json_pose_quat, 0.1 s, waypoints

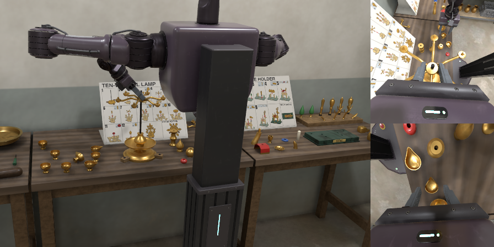R 328 -185 847, 0 0 -100, 100 -1 0, 57. L 408 130 1059, 1 -67 -74, -100 -1 0, 33. Base. Camera -1132 511 1536, 87 -34 -35, -34 -94 6
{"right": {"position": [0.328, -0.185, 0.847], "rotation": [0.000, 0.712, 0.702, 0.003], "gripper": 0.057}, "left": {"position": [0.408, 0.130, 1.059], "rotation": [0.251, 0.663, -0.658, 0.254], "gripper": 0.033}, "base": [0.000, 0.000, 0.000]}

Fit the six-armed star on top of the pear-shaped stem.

{"right": {"rotation": [-0.006, 0.713, 0.701, 0.008]}, "left": {"position": [0.408, 0.130, 1.003], "rotation": [0.252, 0.659, -0.661, 0.255], "gripper": 0.021}}
